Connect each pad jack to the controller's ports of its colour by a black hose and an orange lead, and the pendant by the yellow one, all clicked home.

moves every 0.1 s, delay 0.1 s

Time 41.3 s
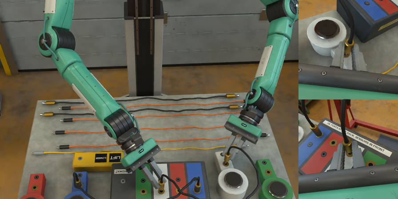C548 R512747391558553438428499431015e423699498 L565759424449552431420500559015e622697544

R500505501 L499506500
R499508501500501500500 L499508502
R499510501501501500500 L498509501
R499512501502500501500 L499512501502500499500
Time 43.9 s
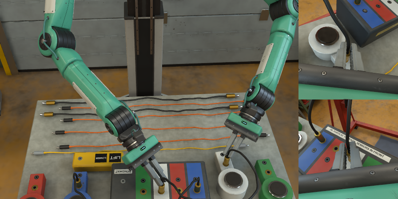C548 R513741390558553438427500431009e423698497 L564754423450553432420500559008e624694542

R499511502501500501500 L499511501501500499500
R499514502502500502503 L499514502502500498503
R497519502503500503503 L499520503503500498503
R498523500503500503495 L499523502504500498495
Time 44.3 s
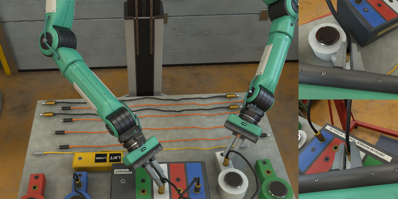C548 R514743390558553438427500431012e425697496 L564755423450553432419501559011e623695541

R499525499 L499525500
L499522501
R499522501504500503500 L500522503505501497500
R499522501505500503497
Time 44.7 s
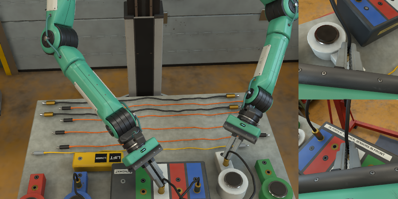C548 R513744390558553438427499431006e426697495 L563756423451553431419501559005e621696540

hold
hold
hold
hold
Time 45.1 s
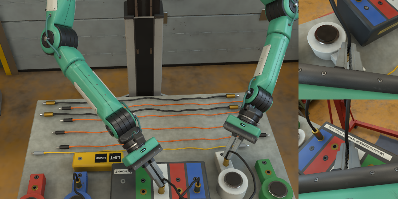C548 R513744390558553438427499431004e426697495 L563757423451553431419501559005e622695540

R499522501504500503508
R499522500 L500523502
R500524499 L499523501
R500524500505500504500 L500524502
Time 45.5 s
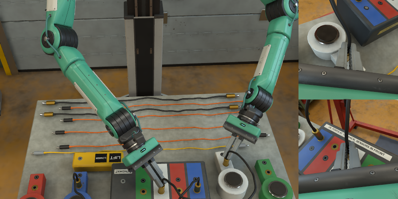C548 R513744390558553438427499431005e426697495 L563757423451553431419501559005e622696540

R497524502 L502524504
R498524503 L503524504
R500524503 L503524502
R500524501 L502524501
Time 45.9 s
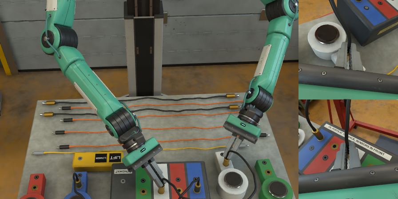C548 R513744390558553438427499431005e426697496 L564756423450553431419501559005e622696540

R498524499 L499524503
R497524498 L498524504
R498524500 L499524503
R499524501 L500524502
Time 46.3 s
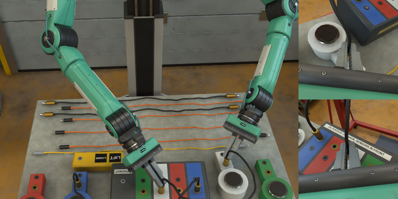C548 R513744390558553438428499431005e426697495 L564757423451553431419501559005e622696540

hold
hold
hold
hold
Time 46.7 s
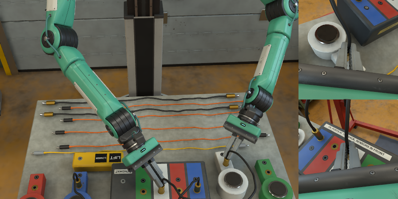C548 R513744390558553438427499431005e426697495 L564757423451553431419501559005e622696540

hold
R499516501503500502500 L499515502504501499500
R500507501502500500500 L499507501502501500500
R500502501501500500500 L498502500501500500500
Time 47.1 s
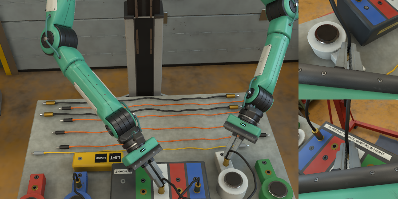C548 R513744390558553438427499431005e426697496 L564756423450553431419501559005e622696540

R500499501 L498498501501500500500
R500498502500500500500 L498498502
hold
L498498502499500500500
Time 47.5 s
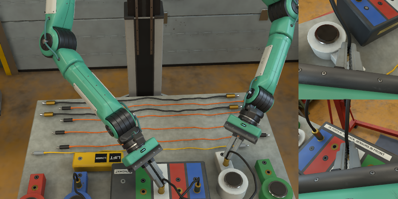C548 R513744390558553438427500431005e424699497 L564756423450554432419500559005e623695541

hold
hold
R500498501500500500516 L498498501500500500516
hold
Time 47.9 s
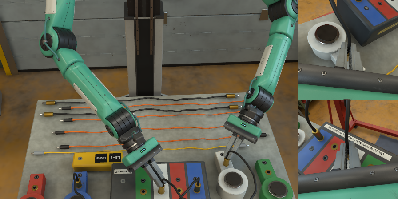C548 R513744390558553438427500431005e424699497 L564756423450553432419500559005e623695542

hold
L499500502
R497500504 L500499504
R489497514 L505495514500501499500
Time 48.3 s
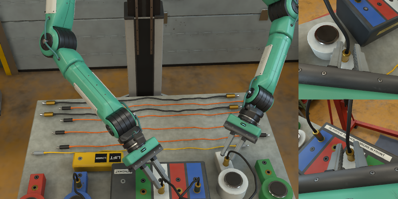C548 R514744390558553438427499431021e424698497 L563756423450553432419500559021e623695541

R479493526501499502500 L510492526501501497500
R471492535503496507503 L510491531504504492503
R466493538505493513500 L507492529507506488500
R463497538507492516500 L507495526508507485500
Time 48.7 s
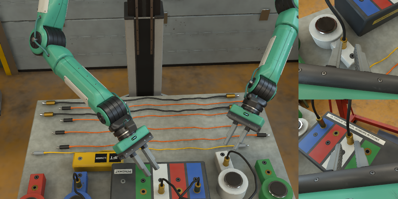C548 R504741401556559442430496429024e414701503 L567753433452560436422504563024e630690547

R462499537507493516500 L507497526508507484500
R461500538507493516500 L507497526508507484500
R461501538507492516500 L506497527508508485500
R461502538508492517500 L506498528508508485500
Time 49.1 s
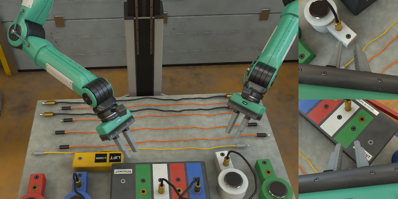C548 R487741416545576453440487421024e396697506 L570752444461577449431513571024e636684549

R460503537508492517500e469481502 L505499528509507484500
R460504537507492516500 L506499527509507484500
R460504536507492516500 L505499527508508485500
R460505536508492517500 L505500527508508485500
